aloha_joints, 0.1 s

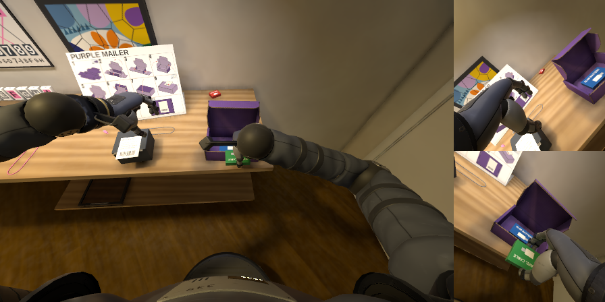R joints 55 24 -66 125 28 -107 74, 457 -38 906, 0 0 -100, 100 2 0, 46, tips 15 16 124, 24 77 125, 6 78 125, -10 43 56, -22 42 51. L joints 82 76 -78 134 49 -57 55, 501 233 1017, 30 -8 -95, -92 25 -31, 61, tips 15 -9 125, 24 -84 125, 6 -85 125, -10 -40 66, -21 -39 60. Torso joints 655. Base. Head 0 52. Camera 125 1 1360, 62 0 -79, 0 -100 0
[1.434, 1.319, -1.363, 2.338, 0.859, -0.988, 0.957, 0.63, 0.015, -0.009, 0.125, 0.024, -0.084, 0.125, 0.006, -0.085, 0.125, -0.010, -0.040, 0.066, -0.021, -0.039, 0.060, 0.966, 0.425, -1.157, 2.176, 0.488, -1.860, 1.294, 0.48, 0.015, 0.016, 0.124, 0.024, 0.077, 0.125, 0.006, 0.078, 0.125, -0.010, 0.043, 0.056, -0.022, 0.042, 0.051, 0.655, 0.000, 0.000, 0.000, 0.001, 0.908]

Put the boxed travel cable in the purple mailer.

[1.434, 1.318, -1.363, 2.338, 0.859, -0.989, 0.957, 0.63, 0.015, -0.009, 0.125, 0.024, -0.084, 0.125, 0.006, -0.085, 0.125, -0.010, -0.040, 0.066, -0.021, -0.039, 0.060, 0.962, 0.364, -1.183, 2.073, 0.440, -1.838, 1.313, 0.33, 0.016, 0.037, 0.120, 0.023, 0.065, 0.123, 0.006, 0.068, 0.123, -0.011, 0.043, 0.056, -0.022, 0.042, 0.051, 0.655, 0.000, 0.000, 0.000, -0.001, 0.908]
